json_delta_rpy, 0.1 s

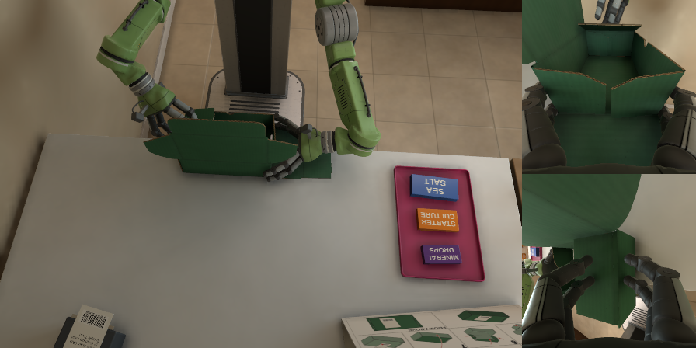R 575 -116 955, 37 54 -76, 2 -82 -57, 45, tips 18 -31 147, 18 30 147, -18 31 146, -18 -31 147. L 556 107 885, 3 -96 -28, -100 -3 -1, 126, tips 18 84 138, 18 -88 138, -18 -85 139, -18 83 140. Base. Camera 1129 147 1932, -43 -5 -90, -9 100 -1

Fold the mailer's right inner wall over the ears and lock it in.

{"right": {"position": {"x": -0.3, "y": 1.6, "z": -1.3}, "rotation": {"roll": -4.1, "pitch": -1.3, "yaw": -0.6}}}
